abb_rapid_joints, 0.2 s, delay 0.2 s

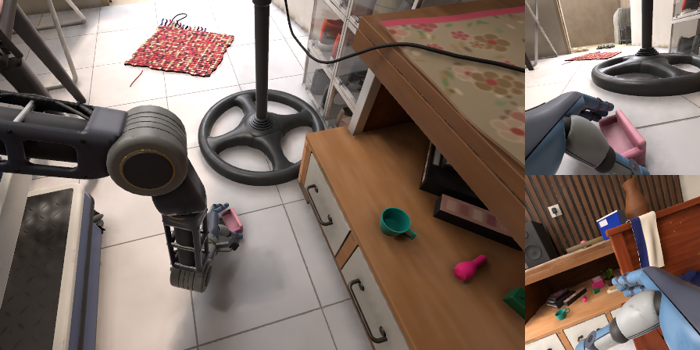R joints 92 48 30 137 93 60 -109, 526 -324 450, 56 77 -29, 82 -55 13, 81, tips 13 -10 103, 18 89 104, 3 90 105, -11 90 102. L joints -5 103 13 85 66 -78 55, 638 175 25, 66 27 -70, 23 -96 -16, 81, tips 12 10 103, 18 -87 105, 3 -89 105, -11 -90 102. Torso joints 20. Camera 621 -202 748, 16 57 -81, 96 -27 0
T_ROB_R: MoveAbsJ [91.6,48.0,29.7,137.2,93.5,59.7,-109.0], vmax, fine, tool0;
T_ROB_R: g_MoveTo 80.6;
T_ROB_R: Set_thumb [12.5,-10.3,103.3];
T_ROB_R: Set_index [17.8,89.0,104.3];
T_ROB_R: Set_middle [3.3,89.6,105.3];
T_ROB_R: Set_ring [-10.6,89.9,102.2];
T_ROB_L: MoveAbsJ [-5.5,102.8,13.3,85.1,66.1,-77.5,54.6], vmax, fine, tool0;
T_ROB_L: g_MoveTo 80.6;
T_ROB_L: Set_thumb [12.4,10.3,102.9];
T_ROB_L: Set_index [17.9,-87.0,105.0];
T_ROB_L: Set_middle [2.9,-89.3,105.2];
T_ROB_L: Set_ring [-10.6,-89.7,102.1];
Set_torso [20.2];

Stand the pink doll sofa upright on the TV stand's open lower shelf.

T_ROB_L: MoveAbsJ [-5.5,102.8,13.3,85.3,66.1,-77.5,54.7], vmax, fine, tool0;
T_ROB_L: g_MoveTo 54.2;
T_ROB_L: Set_thumb [12.5,-2.2,104.6];
T_ROB_L: Set_index [17.9,-76.0,105.0];
T_ROB_L: Set_middle [3.0,-76.6,105.2];
T_ROB_L: Set_ring [-10.6,-76.9,102.2];
